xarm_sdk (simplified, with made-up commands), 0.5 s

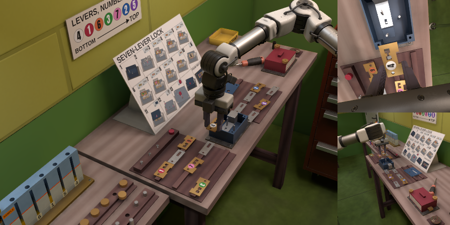R 662 201 79, -1 0 -100, -99 -11 1, 33. Base. Camera 107 1068 882, 52 -61 -59, -78 -63 -4
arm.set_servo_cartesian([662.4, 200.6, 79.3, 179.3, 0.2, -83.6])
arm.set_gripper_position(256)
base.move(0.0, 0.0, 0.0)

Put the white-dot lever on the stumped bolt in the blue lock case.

arm.set_servo_cartesian([666.6, 128.7, 60.9, 179.1, 0.0, -83.6])
arm.set_gripper_position(180)
